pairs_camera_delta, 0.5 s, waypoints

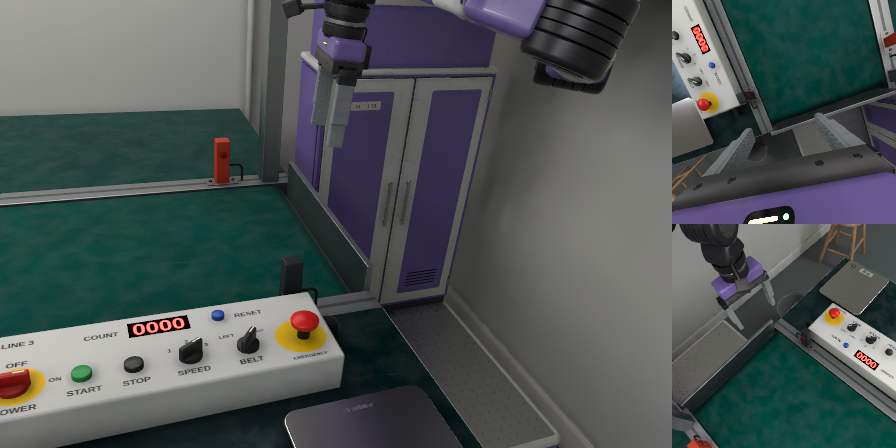R -15 -153 995, -17 90 41, -24 -44 86, 99. Camera 625, 10 -87 -49

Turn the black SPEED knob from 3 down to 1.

position x=-59 y=+86 z=-110 rotation rx=-2.3 ry=-18.0 rz=+2.3 grip=-34
